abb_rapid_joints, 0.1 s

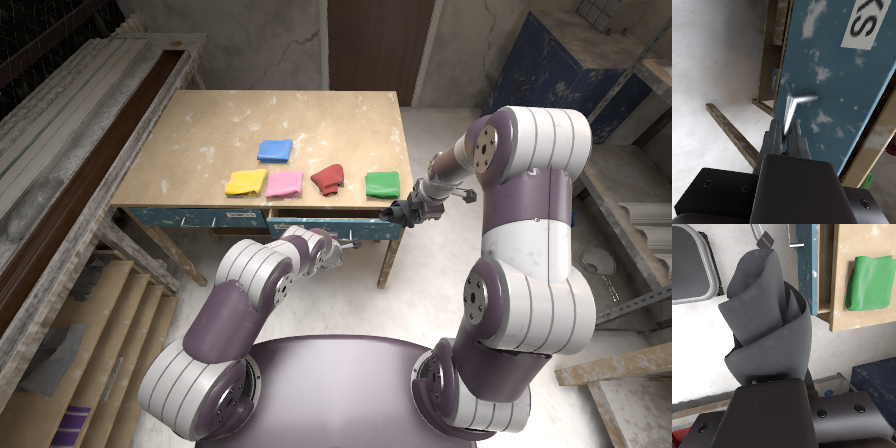R joints 6 21 27 98 5 23 -105, 486 -224 1012, 20 2 -98, 98 7 20, 17. L joints -25 78 43 38 42 -28 70, 584 17 730, 71 0 -71, 71 -1 71, 12. Torso joints 784. Base. Head 0 55. Camera 17 -1 1649, 57 0 -82, 0 -100 0
T_ROB_R: MoveAbsJ [5.8,21.2,26.8,97.6,5.2,23.0,-104.5], vmax, fine, tool0;
T_ROB_R: g_MoveTo 16.7;
T_ROB_L: MoveAbsJ [-25.3,77.7,43.4,37.8,41.8,-27.5,69.7], vmax, fine, tool0;
T_ROB_L: g_MoveTo 11.9;
Set_torso [784.4];
Set_base [0.0,0.0,0.0];
Set_head [-0.1,55.1];

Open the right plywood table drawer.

T_ROB_R: MoveAbsJ [5.8,21.1,26.8,97.7,5.3,22.9,-104.5], vmax, fine, tool0;
T_ROB_R: g_MoveTo 9.4;
T_ROB_L: MoveAbsJ [-26.9,74.2,48.2,39.8,40.7,-30.2,73.4], vmax, fine, tool0;
T_ROB_L: g_MoveTo 0.1;
Set_base [-0.1,0.0,0.0];
Set_head [-0.2,55.0];
